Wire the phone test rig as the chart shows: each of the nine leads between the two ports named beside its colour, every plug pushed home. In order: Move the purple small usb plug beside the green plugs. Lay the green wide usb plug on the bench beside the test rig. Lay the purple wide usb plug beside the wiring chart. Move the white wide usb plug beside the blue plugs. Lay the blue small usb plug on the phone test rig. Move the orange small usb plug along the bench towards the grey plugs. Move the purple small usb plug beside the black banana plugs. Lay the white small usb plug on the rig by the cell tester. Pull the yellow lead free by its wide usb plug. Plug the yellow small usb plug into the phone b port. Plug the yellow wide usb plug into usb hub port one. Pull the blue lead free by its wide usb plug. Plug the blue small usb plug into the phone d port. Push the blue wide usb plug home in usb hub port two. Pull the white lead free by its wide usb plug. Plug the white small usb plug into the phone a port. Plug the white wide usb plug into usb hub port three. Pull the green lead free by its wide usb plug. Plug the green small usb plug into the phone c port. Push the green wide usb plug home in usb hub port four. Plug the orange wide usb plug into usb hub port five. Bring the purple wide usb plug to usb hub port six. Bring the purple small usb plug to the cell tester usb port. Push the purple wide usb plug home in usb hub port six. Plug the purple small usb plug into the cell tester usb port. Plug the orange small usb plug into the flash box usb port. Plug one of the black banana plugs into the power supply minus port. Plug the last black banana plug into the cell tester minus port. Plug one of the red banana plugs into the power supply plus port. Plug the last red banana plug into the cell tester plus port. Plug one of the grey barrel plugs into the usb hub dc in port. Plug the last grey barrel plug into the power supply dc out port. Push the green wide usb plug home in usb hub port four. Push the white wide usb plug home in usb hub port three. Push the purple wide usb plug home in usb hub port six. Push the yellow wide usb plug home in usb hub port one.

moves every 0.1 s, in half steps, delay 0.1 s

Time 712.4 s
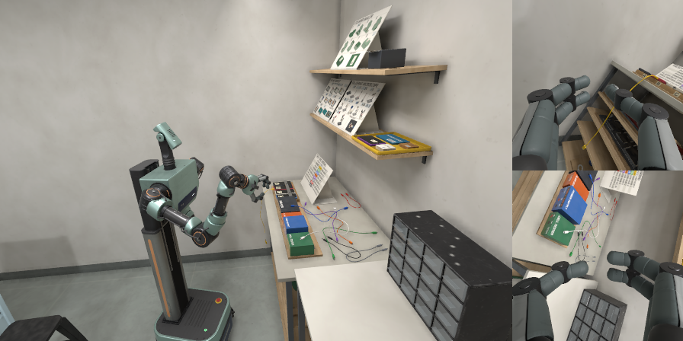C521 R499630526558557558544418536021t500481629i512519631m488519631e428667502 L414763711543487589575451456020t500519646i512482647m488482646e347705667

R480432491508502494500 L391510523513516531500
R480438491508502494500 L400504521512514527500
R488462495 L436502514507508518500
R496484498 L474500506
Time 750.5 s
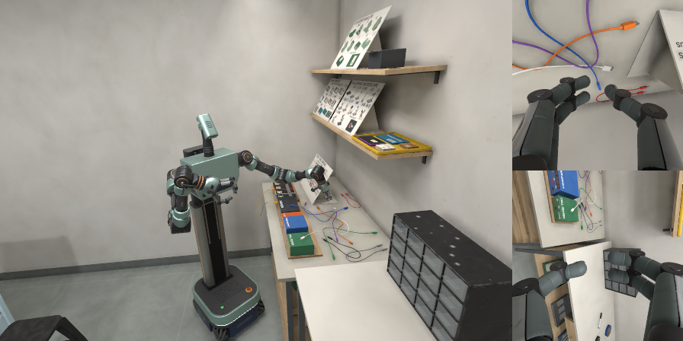C521 R463627513581553524555417499024t500479629i512520631m488520631e393666526 L606709648537589528491474596018t500518646i512482647m488483646e531682690

B500519470
B500509485
hold
hold
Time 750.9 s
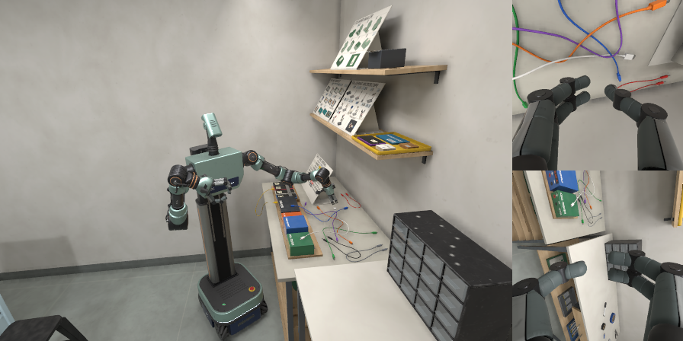C521 R458627513583553518555417495024t500479629i512520631m488520631e389666533 L610709637539589525498474596018t500518646i512482647m488483646e542682683

hold
hold
L500500503
hold
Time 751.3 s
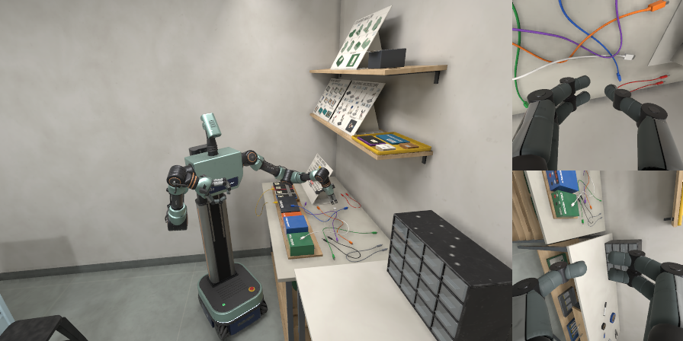C521 R458627512583553518555416495024t500479629i512520631m488520631e389666533 L610709637539589525498474596018t500518646i512482647m488483646e542682683

hold
hold
L529522525491494505500i500501500m500501500
L559544549481486511500
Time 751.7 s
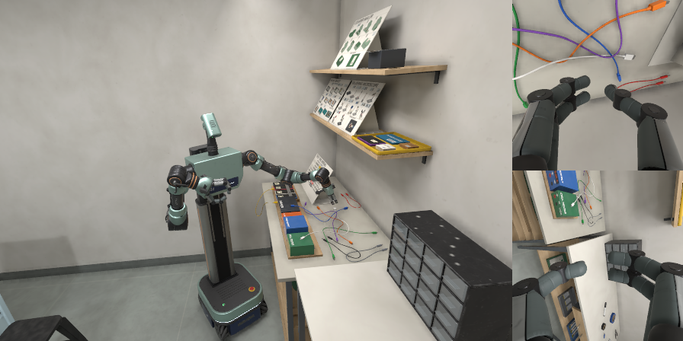C521 R458627512583553518555416495024t500479629i512520631m488520631e389666533 L610710637539589524498474597018t500518646i512482647m488483646e542682683

L575550568473480512500
L570540572472476507500
L564528574471474503500
L559516574472472500500
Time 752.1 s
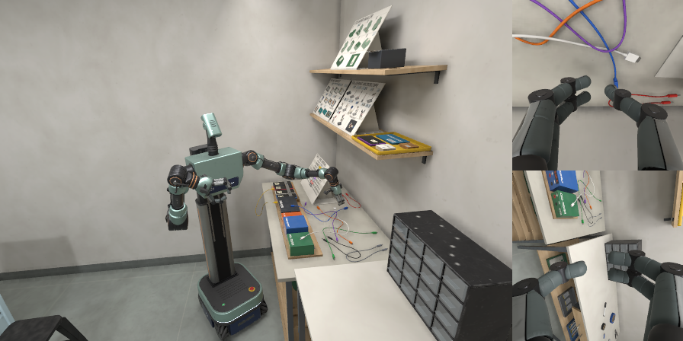C521 R458627513583553518555417495024t500479629i512520631m488520631e389666533 L625720651529595513484491598017t500518646i512483646m488484646e545675690

L553504570473472496500
L548498564478474495500
L529496544486484496500
hold
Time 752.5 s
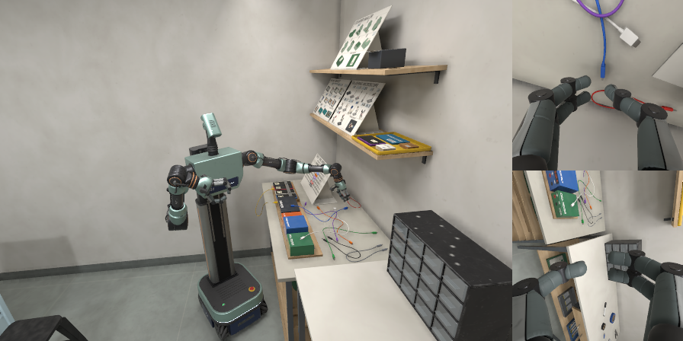C521 R458627513583553518555416495024t500479629i512520631m488520631e389666533 L637722665529596502466509594017t500518646i512483646m488484646e547667696

L498498501
hold
hold
hold
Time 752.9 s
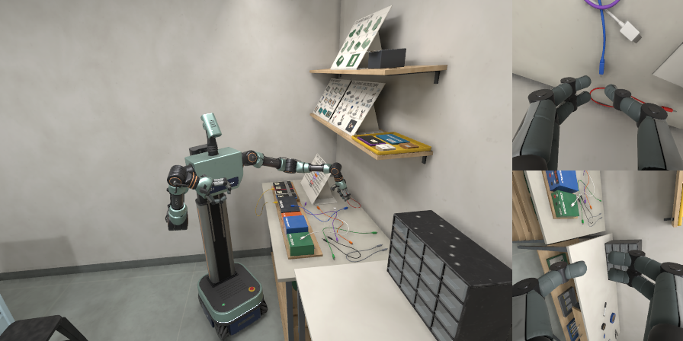C521 R458627512583553518555417495024t500479629i512520631m488520631e389666533 L637722665529596501465510593017t500518646i512483646m488484646e547666696

hold
L496496501
hold
L494496499
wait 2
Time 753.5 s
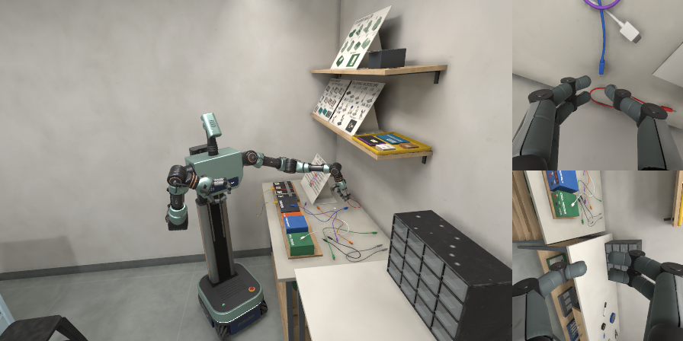C521 R458627513583553518555417495024t500479629i512520631m488520631e389666533 L637722665529596501465510593017t500518646i512483646m488484646e547666696

L497496503
L498510504500498500500
L501536504
L503558503497498500500
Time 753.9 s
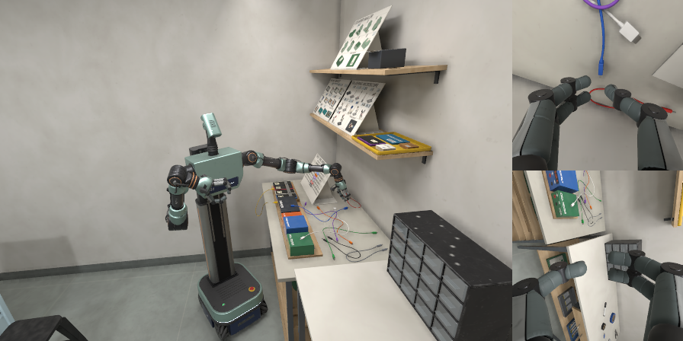C521 R458627513583553518555416495024t500479629i512520631m488520631e389666533 L637724665529596501464510593017t500518646i512483646m488484646e547667696

L504564502499498498500
L503554503500498500500
L498536501
L498520501
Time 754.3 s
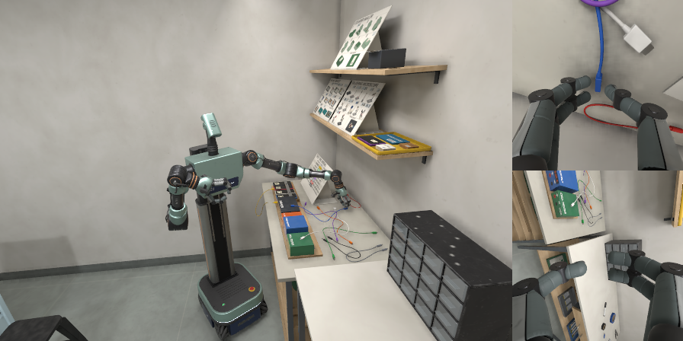C521 R458627513583553518555417495024t500479629i512520631m488520631e389666533 L639736666529596501463510592017t500518646i512483646m488484646e546672690

L497516500
L497512500
hold
hold
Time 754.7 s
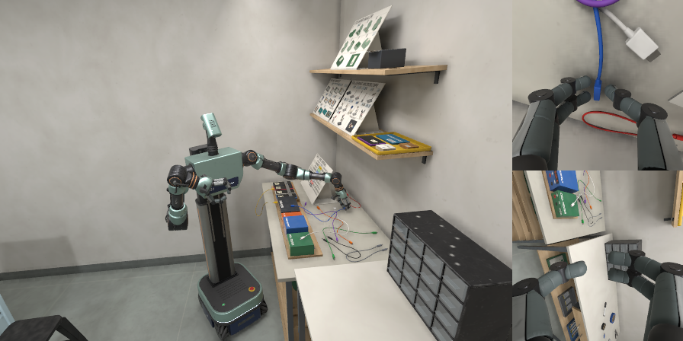C521 R458627513583553518555417495024t500479629i512520631m488520631e389666533 L639740666529596501463510592017t500518646i512483646m488484646e546674688

hold
L497498503t500496500i500504500m500504500
L495502504t500495500i500505500m500505500
Lt500495500i500505500m500505500
Lt500495500i500505500m500505500
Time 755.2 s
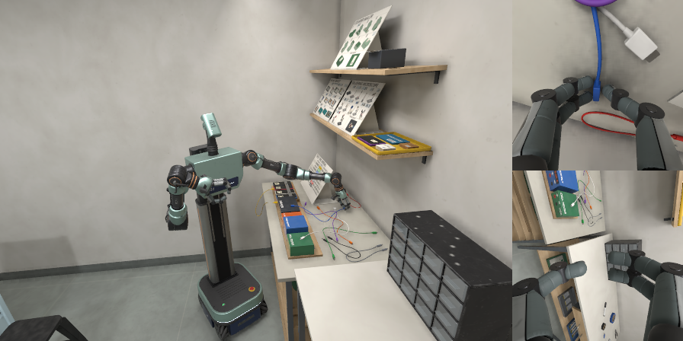C521 R458627513583553518555416495024t500479629i512520631m488520631e389666533 L639740666529596501463510592010t500514645i512487647m488487647e546674688

Lt500495500i500505500m500505500
L497500500t500499500i500505500m500502500
Lt500497499i500502499m500502499
Lt500493497i500504498m500505498
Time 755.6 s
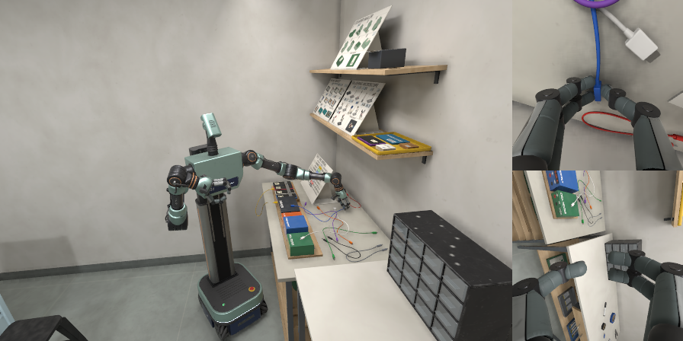C521 R458627512583553518555416495024t500479629i512520631m488520631e389666533 L639740666529596501463510592006t500512646i512490647m488489647e546674688

Lt500488494i500507496m500508496
Lt500482491i500513494m500514494
Lt500481490i500515494m500516493
hold
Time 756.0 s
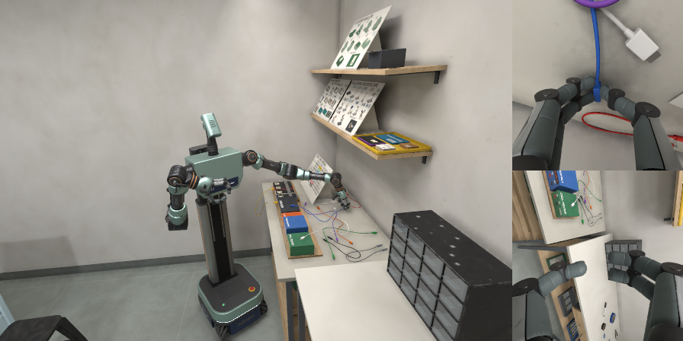C521 R458627513583553518555417495024t500479629i512520631m488520631e389666533 L639740666529596501463510592003t500510645i512490646m488490647e546674688

hold
hold
hold
hold
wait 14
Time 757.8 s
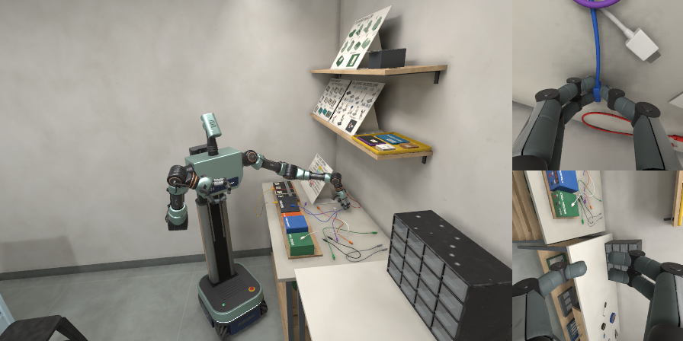C521 R458627513583553518555416495024t500479629i512520631m488520631e389666533 L639740666529596501463510592003t500510645i512490646m488490647e546674688

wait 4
L496498501
L496494501
L497492503
L498488501t500484492i500512495m500513494
L497484500t500487494i500510496m500511496
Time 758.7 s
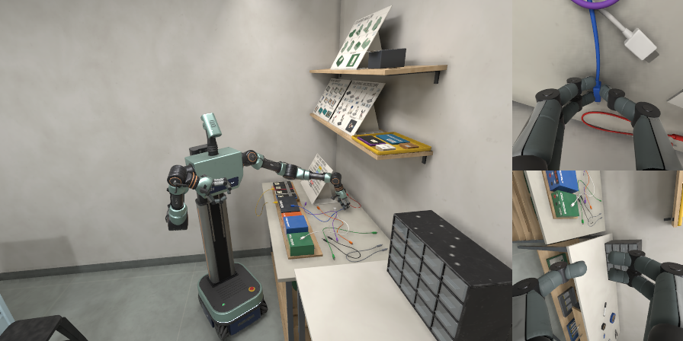C521 R458627513583553518555417495024t500479629i512520631m488520631e389666533 L638740666529596501463510592002t500510645i512490646m488490647e546674688

L497480500
L496476501
L497468500
L498462501502500499500
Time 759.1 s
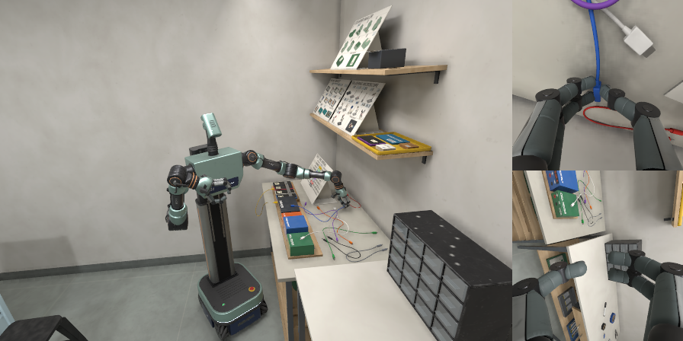C521 R458627513583553518555417495024t500479629i512520631m488520631e389666533 L638736666529596501463510592003t500510645i512490646m488490647e546673690

L504452505506496498500
L511442504510494497500
L518432503519490495500
L523428502526486491500
